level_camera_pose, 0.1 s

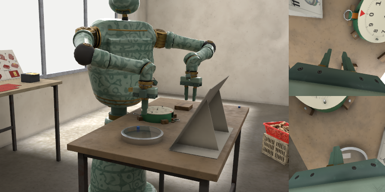R 9 372 1397, -1 100 0, 95 1 -32, 0. L 261 351 1634, 0 100 1, -84 0 54, 34. Base. Camera 458, 0 21 98, 100 -2 0
R502593599499600500595501468000 L565588658500600501416500554034 B500500500

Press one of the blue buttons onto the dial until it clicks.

R502593599499600500595501468026 L565588658500600501416500554035
